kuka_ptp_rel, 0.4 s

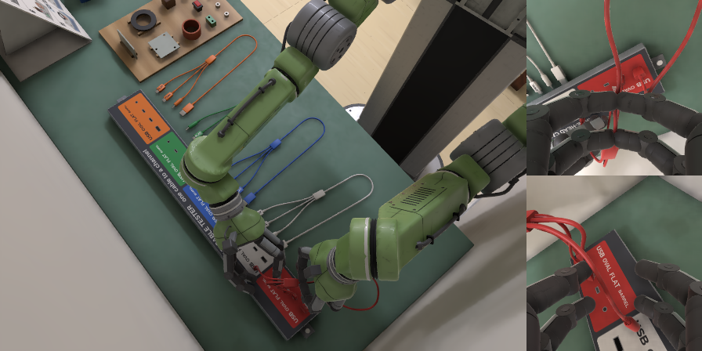R joints 5 7 56 19 81 -87 55, 635 -45 72, 28 77 -57, 74 -56 -38, 36, tips 18 -26 147, 18 26 147, -18 26 147, -18 -26 146. L joints -16 16 45 54 136 133 14, 600 30 139, 13 -12 -98, 69 72 0, 0, tips 18 7 132, 18 -4 132, -18 -6 132, -18 7 133. Torso joints 721. Base. Camera 782 -5 980, -32 -17 -93, -61 79 6

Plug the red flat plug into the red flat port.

R: PTP_REL {A1 -0.13, A2 -0.71, A3 0.49, A4 0.48, A5 -0.16, A6 0.29, A7 -0.20}
R: GRIP(38.2)
R: SET_thumb({thumb_x 0.0, thumb_y -2.3, thumb_z -0.3})
R: SET_index({index_x 0.0, index_y 2.8, index_z -0.4})
R: SET_middle({middle_x 0.0, middle_y 2.3, middle_z 0.0})
R: SET_ring({ring_x 0.0, ring_y -2.3, ring_z 0.0})
